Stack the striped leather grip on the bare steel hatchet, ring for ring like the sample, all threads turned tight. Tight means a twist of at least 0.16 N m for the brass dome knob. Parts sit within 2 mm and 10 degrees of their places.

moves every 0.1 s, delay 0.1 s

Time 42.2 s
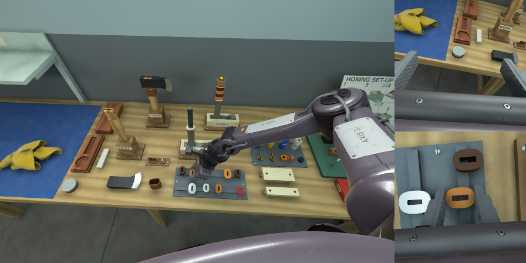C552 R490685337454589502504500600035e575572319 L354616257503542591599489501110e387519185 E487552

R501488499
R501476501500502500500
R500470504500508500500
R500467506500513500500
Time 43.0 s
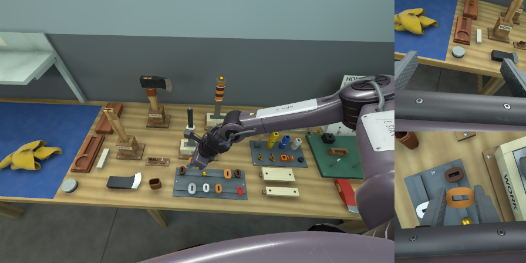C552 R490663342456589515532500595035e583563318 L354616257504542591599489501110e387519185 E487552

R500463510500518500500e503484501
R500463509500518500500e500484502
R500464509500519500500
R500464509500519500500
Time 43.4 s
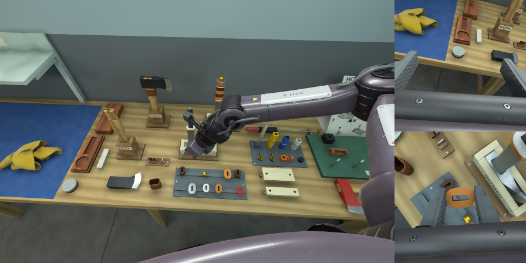C552 R490649346461589525555500584035e585556318 L354616257504542591599489501110e387519185 E487552

R501464509500519500500
R501463510500519500500
R501463509500519500500
R501464508500519500500
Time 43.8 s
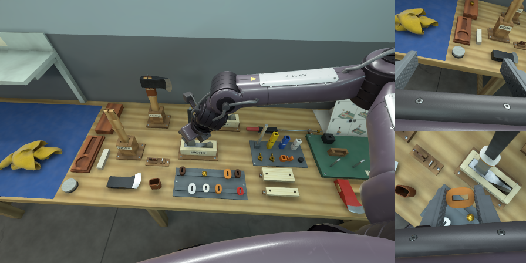C552 R489631351471589537579500562035e582550319 L354616257503542591599489501110e387519185 E487552

R501464509500519500500
R501465510500519500500e478477505
R501469511500519500500e477471503
R502474515500519500500e474469501
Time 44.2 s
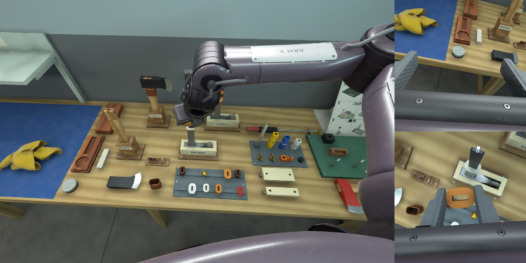C552 R489615355483588543593500536035e575542321 L354616257503542591599489501110e387519185 E487552

R503482520500519500500e474470499
R503489525500518500500e473474498
R503496526500516500500e473482499
R502501524500514500500e475490500
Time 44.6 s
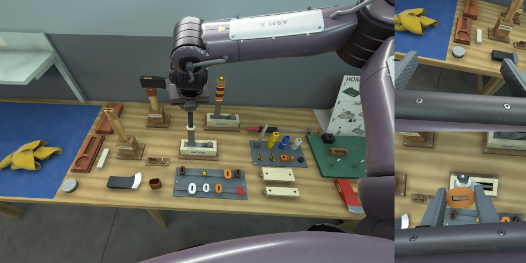C552 R490608365496589546600500509035e564528321 L354616257503542591599489501110e387519185 E487552

R502507517500510500500e481498501
R502510509501505500500
R502507502
hold
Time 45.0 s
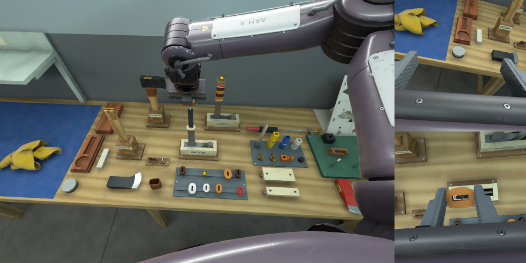C552 R490611372502589546600500496035e557526321 L354616256503542591599489501110e388518185 E487552

hold
hold
R501504499
R502509498499501500500
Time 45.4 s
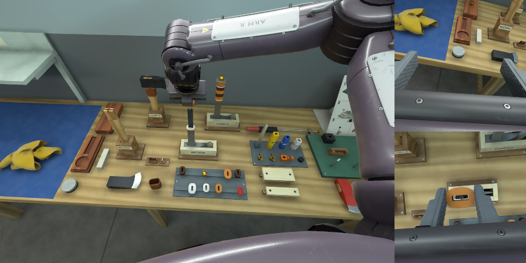C552 R490612372502588547600500496035e556527321 L354616256503542591599489501110e387518185 E487552

R502512498
R502512499500500501500
R502516499
R501521499
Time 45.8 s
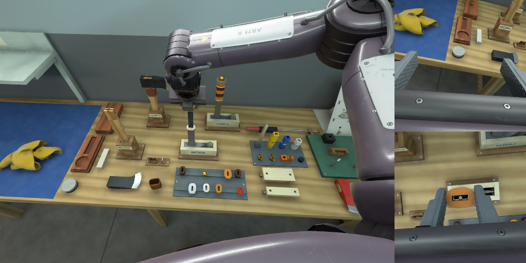C552 R491618371502589546600500495035e556529322 L354616256504542591599489501110e388518185 E487552

R501528499
R501535499
R501537499
R502534499
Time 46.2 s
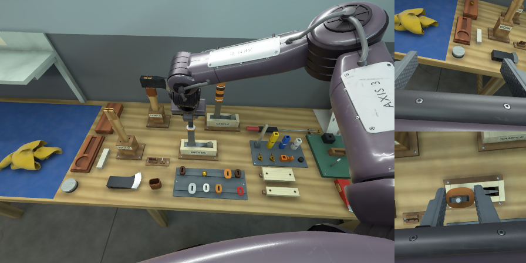C552 R491631372502589546600500495035e554536324 L354616256503542591599489501110e388518185 E487552

R502526499
R501517498e494507501
R501508499
hold
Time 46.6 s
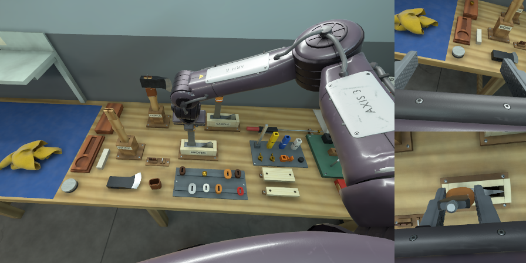C552 R491642371502589546600500495035e552543325 L354616256503542591599489501110e387519185 E487552

hold
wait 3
R502498499
hold
hold
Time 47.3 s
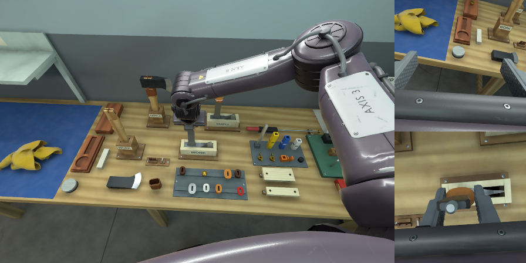C552 R491642371502589546600500495035e552543325 L354616256504542591599489501110e387519185 E487552

hold
R502500499500500500513
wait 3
R501499499
hold
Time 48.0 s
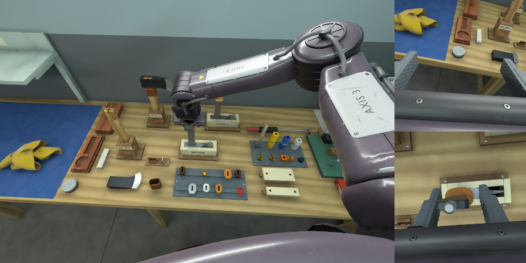C552 R491642371502589546600500495048e552543325 L354616256503542591599489501110e387519185 E487552

R500498494500499500500
R500497486500497500500
R499498478500493500500
R498500471500489500500
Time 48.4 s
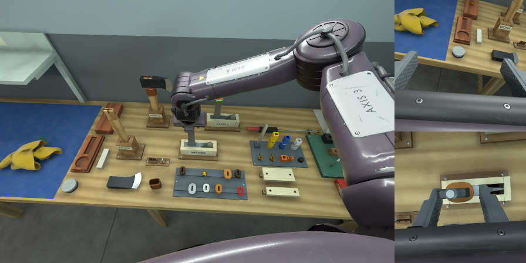C552 R491642369501589546600500498048e553542325 L354616256504542591599489501110e388519185 E487552

R497504474500486500506
R496510483500484500500
R496514490500482500500
R496515492500482500500
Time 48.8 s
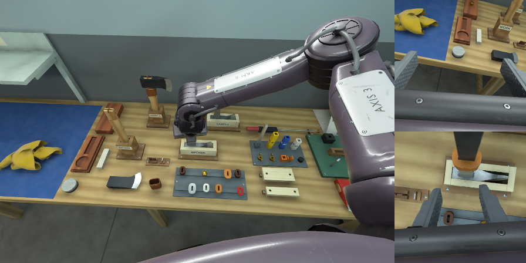C552 R489643359493589545599500515048e557542325 L354616257504542591599489501110e387519185 E487552

R496514492500482500500
R496514491500482501500e511510500
R496514491500482501500e514513499
R497515491500482500500e509513500
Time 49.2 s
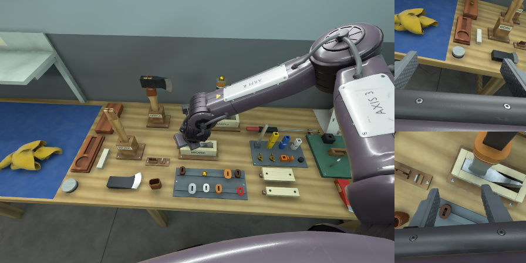C552 R486651355480589541590500545054e562545324 L354616256504542591599489501110e387519185 E487552

R496515491500483500500e509515499
R496514492500483501500e512517498
R496514491500482501500e512517498
R497514491500482500500e507513499
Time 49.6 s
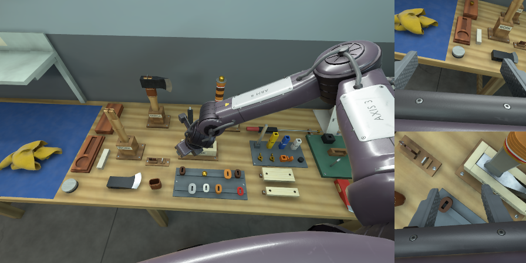C552 R484658352469589534574500567054e567551324 L354616257504542591599489501110e387519185 E487552

R497514490500482500500e503511499
R497515490500482500500e504515498
R497514491500482501500e503515498
R497515491500482501500e500512499
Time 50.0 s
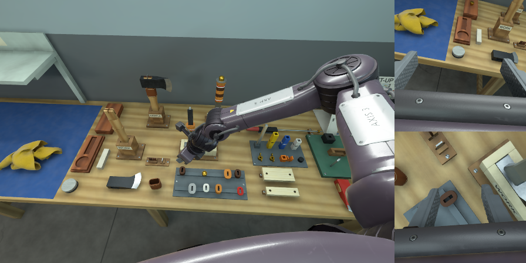C552 R482665348461589524553500585054e569557323 L354616256504542591599489501110e387519185 E487552

R497515490500482500500e498513499
R497514490501482500500e497513499
R497514491500483500500e492507501
R497513491500484500500e491507501
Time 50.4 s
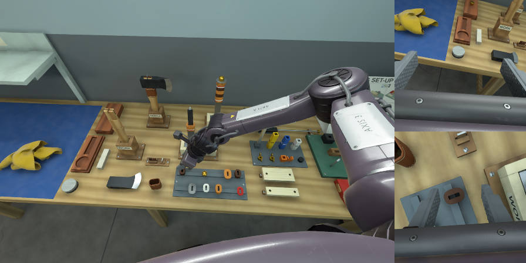C552 R480671344456589514531500595054e569563322 L354616256503542591599489501110e387519185 E487552

R498510493500487500500e496509499
R500507494500491501500e498509499
R501504496500494501500e499506499
hold
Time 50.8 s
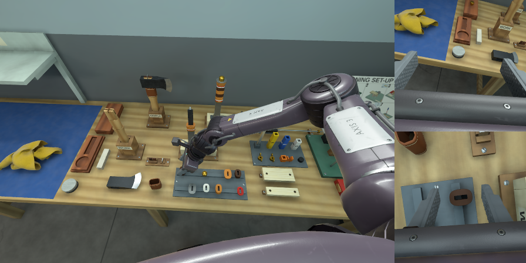C552 R479676341454589504508500600054e567566322 L354616256503542591599489501110e387519185 E487552

R501499500500500500500
hold
hold
hold
R501507500
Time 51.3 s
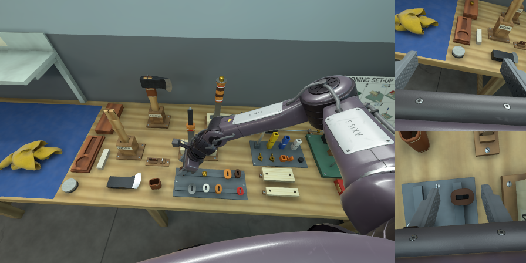C552 R479677341454589503506500600054e567567322 L354616256504542591599489501110e387519185 E487552

R501513500500499500500
R501515499
R501513500
R501512499
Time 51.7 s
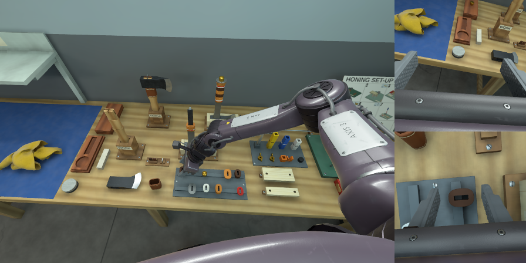C552 R479681341454589502505500600054e565570322 L354616257503542591599489501110e387519185 E487552

R502509500
R502505500
hold
hold
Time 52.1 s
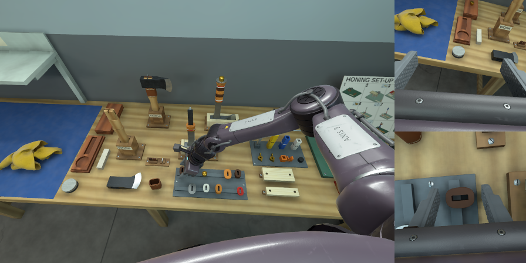C552 R479686341454589502505500600054e564572321 L354616256503542591599489501110e387519185 E487552

R500499499500500500476
hold
hold
hold
hold
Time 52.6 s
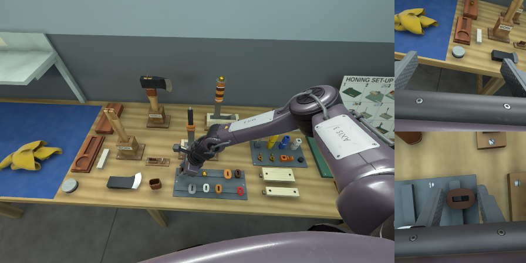C552 R479686341454589502505500600036e564572322 L354616256503542591599489501110e387519185 E487552

hold
R501498499
R501488500
R502476501500502500500
R503470503500507500500
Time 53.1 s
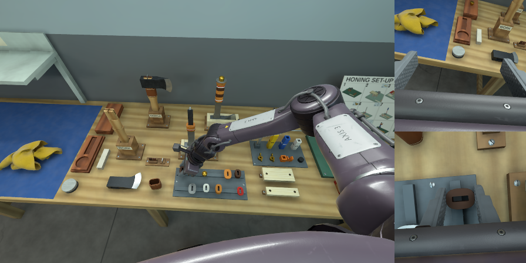C552 R479684341454589502505500600035e565571322 L354616256504542591599489501110e387519185 E487552

R503467505500513500500
R504465506500516500500
R504464507500518500500
R505463508500519500500
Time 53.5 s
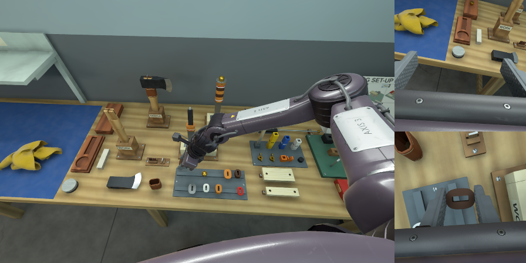C552 R480672343455589509519500598035e571564322 L354616256504542591599489501110e387519185 E487552

R505463508500519500500
R505464508500518500500e504483500
R505464508500518500500
R505463507500519500500
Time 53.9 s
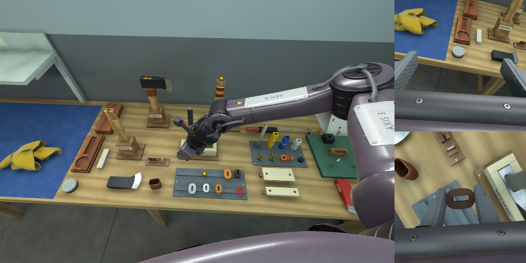C552 R482653347460589523549500587035e576557321 L354616257503542591599489501110e387519185 E487552

R505463507500519500500
R505464508500519500500
R506463508500519499500
R506463507500519499500
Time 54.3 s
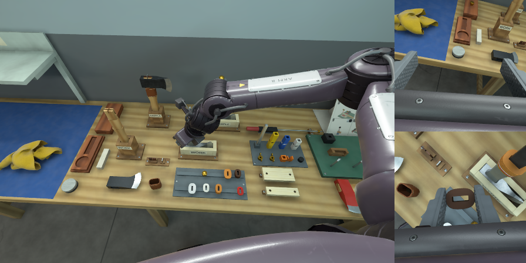C552 R483637351468588533572500569035e577550321 L354616257503542591599489501110e387519185 E487552

R505464507500519500500
R506464507500519500500e487480502
R506465507500519500500e486476501
R506468510500519500500e482473500
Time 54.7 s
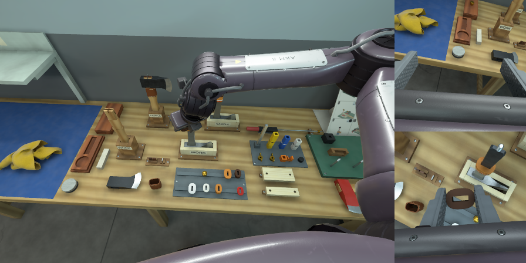C552 R486621354479589541589500546035e573543322 L354616257504542591599489501110e387519185 E487552

R506474513500519500500e480470498
R507483519500518500500e479471497
R508490524500518500500e478477497
R508496526500517500500e479487499
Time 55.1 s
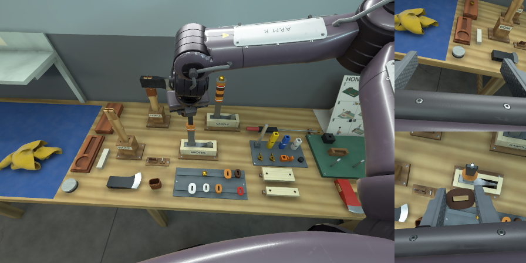C552 R488610359490589545598500522035e565530321 L354616257503542591599489501110e387519185 E487552

R507501524500514500500e480494500
R505507516500509500500e483496500
R503509508501505500500e488500501
R502506502501502500500
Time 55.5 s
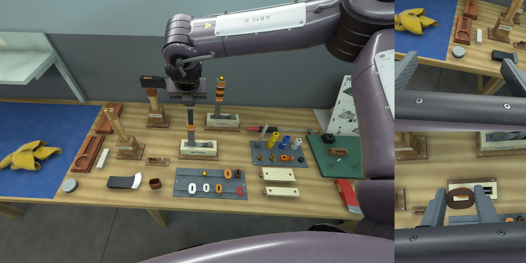C552 R490610371502589546600500497035e557525320 L354616256503542591599489501110e388518185 E487552

hold
hold
hold
R501504500
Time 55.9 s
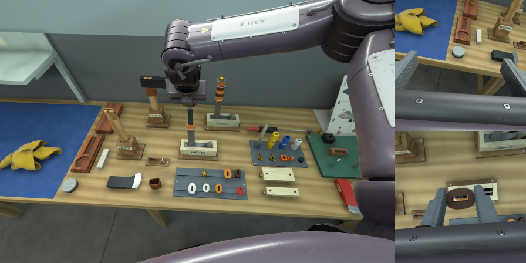C552 R491612372503589546600500495035e556526321 L354616256503542591599489501110e387518185 E487552

R501508500499500501500
R502510500
R502511499
R502513499
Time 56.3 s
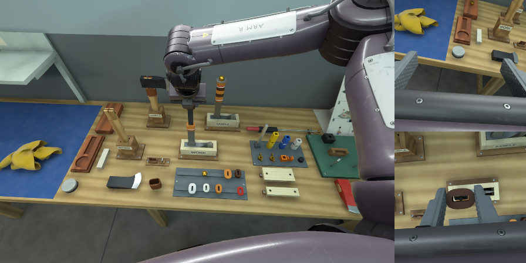C552 R491616372502589545600500495035e556528321 L354616256503542591599489501110e387518185 E487552

R501516499
R501523499
R501530499
R501532499
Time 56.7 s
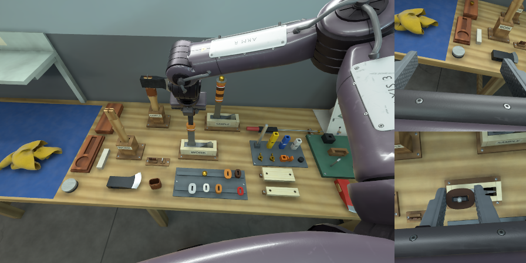C552 R491625372502589545600500495035e555532323 L354616257503542591599489501110e387519185 E487552

R502529499
R501522499e493509502
R501515499
R501507499
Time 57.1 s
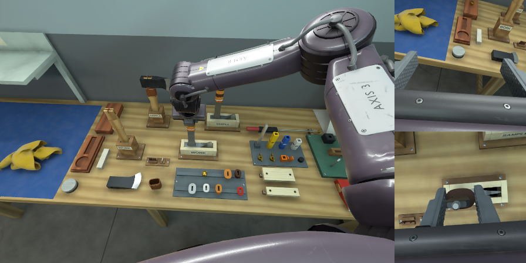C552 R491637372502589546600500495035e553538324 L354616256503542591599489501110e387519185 E487552

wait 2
R502499499
R502499499500500500512
R501499499
hold
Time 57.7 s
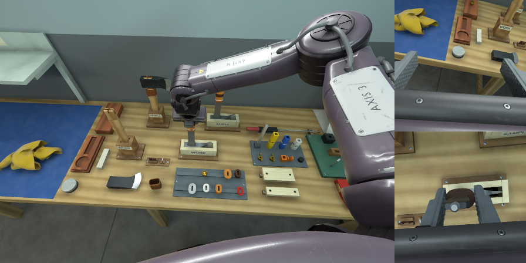C552 R491638372502589546600500495035e552539324 L354616256503542591599489501110e387519185 E487552

hold
R501499498
R501498490500498500500
R500497480500495500500
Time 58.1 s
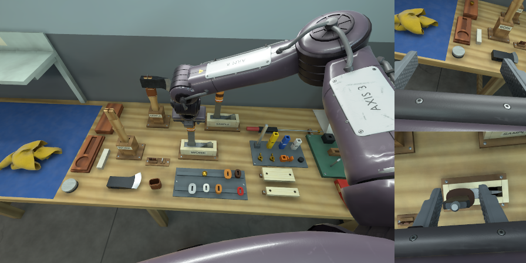C552 R491638372502589545600500495047e552539324 L354616256503542591599489501110e387519185 E487552

R501499472500491500500
R504502468500488500507
R508508473500485500500
R510514479499482500500
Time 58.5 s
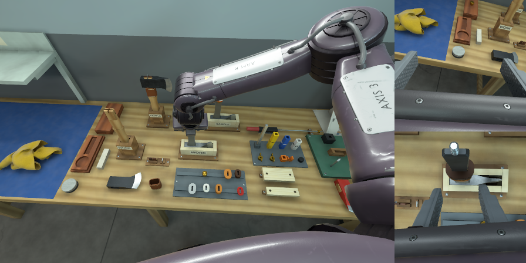C552 R491638361496589545600500508047e557538324 L354616256504542591599489501110e388519185 E487552

R512517483499482500500
R512517483499482500500
R512517483499482500500e529514495
R512516482499482500500e533519493
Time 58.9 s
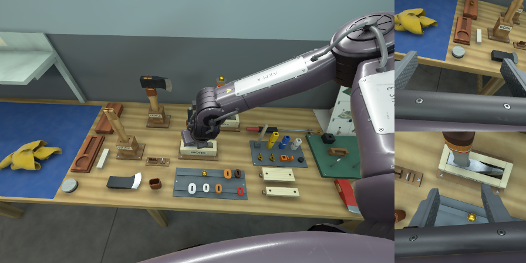C552 R495644353486589542595500532054e568539323 L354616257504542591599489501110e387519185 E487552

R512516482499482500500e532521491
R513516483500482500500e532523489
R513517482500481500500e529520489
R512517482499481500500e525517488
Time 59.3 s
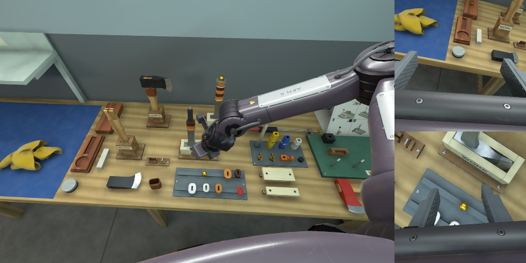C552 R500652345474590535580500559054e582549319 L354616257504542591599489501110e387519185 E487552

R512517482499482500500e522515488
R512516483500482500500e520515487
R513517482500481499500e518513488
R513516482500482499500e514512489
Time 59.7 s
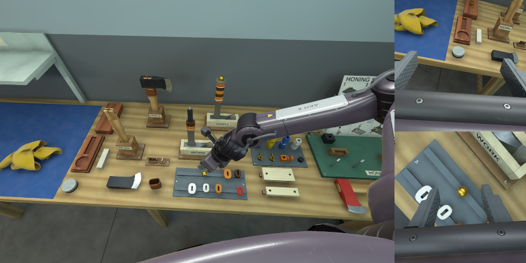C552 R505660337466591526561500580054e592556313 L354616257504542591599489501110e387519185 E487552

R513516482499482500500e513511489
R513517482499482500500
R514517482500482499500e509510491
R514516482500482499500
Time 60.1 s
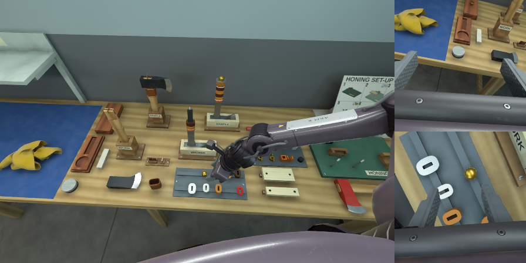C552 R510667331462591516539501592054e598560309 L354616257504542591599489501110e387519185 E487552

R513515483500483500500
R511513485500485500500e503506496
R509510488500489499500e502508496
R507507492500493500500e501506497
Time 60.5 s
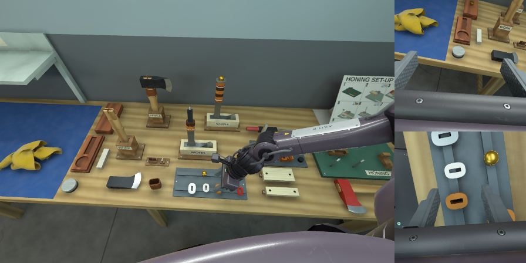C552 R516675322460591504511500599054e601563306 L354616257503542591599489501110e387519185 E487552

R504503496500496500500e501503498
hold
hold
hold
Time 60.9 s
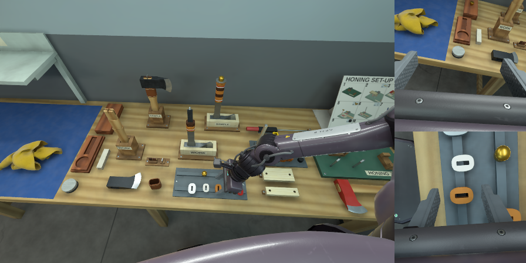C552 R517677321460592501504500600054e602565304 L354616257504542591599489501110e387519185 E487552

hold
hold
R500500500
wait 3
R501507499
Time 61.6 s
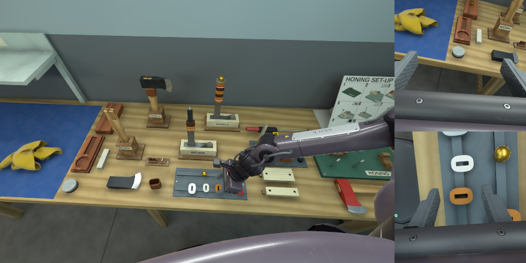C552 R517677321460592501504500600054e601565305 L354616257503542591599489501110e387519185 E487552

R501514499
R501515499
R501513499
R501512500
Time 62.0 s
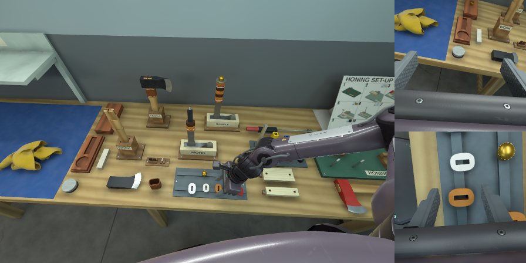C552 R517681321460592501504500600054e600568306 L354616257503542591599489501110e387519185 E487552

R501510499
hold
R501501499
R501500500500500500476
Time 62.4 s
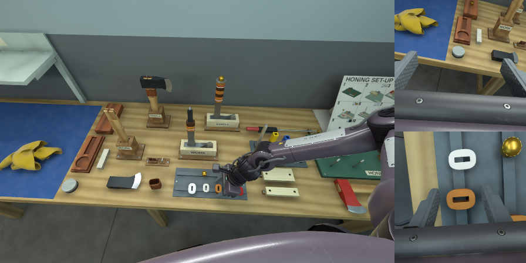C552 R517686321460592501504500600054e598570306 L354616257503542591599489501110e387519185 E487552

hold
hold
hold
hold
hold
